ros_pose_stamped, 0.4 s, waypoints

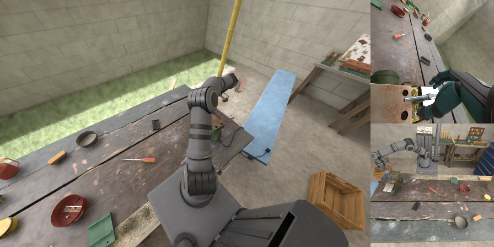R 373 -349 1008, 0 0 -100, 77 64 0, 53, tips 13 6 104, 20 71 105, 5 72 105. Base. Head -38 52. Camera -1 111 1560, 49 -39 -78, -62 -78 0
pose: {position: {x: 0.3734, y: -0.3491, z: 1.0076}, orientation: {x: -0.423, y: -0.906, z: 0.002, w: 0.001}}
gripper: {position: 0.0530}
thumb: {thumb_x: 0.0127, thumb_y: 0.0062, thumb_z: 0.1044}
index: {index_x: 0.0203, index_y: 0.0715, index_z: 0.1050}
middle: {middle_x: 0.0054, middle_y: 0.0721, middle_z: 0.1051}
base: {forward: 0.0000, left: 0.0000, turn_left: 0.000}
head: {pan: -0.669, tilt: 0.899}

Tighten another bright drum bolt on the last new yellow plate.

pose: {position: {x: 0.3738, y: -0.3485, z: 1.0060}, orientation: {x: -0.518, y: -0.856, z: 0.002, w: 0.001}}
gripper: {position: 0.0527}
thumb: {thumb_x: 0.0129, thumb_y: 0.0065, thumb_z: 0.1044}
index: {index_x: 0.0203, index_y: 0.0716, index_z: 0.1050}
middle: {middle_x: 0.0051, middle_y: 0.0720, middle_z: 0.1050}
base: {forward: 0.0003, left: 0.0000, turn_left: 0.000}
head: {pan: -0.667, tilt: 0.899}
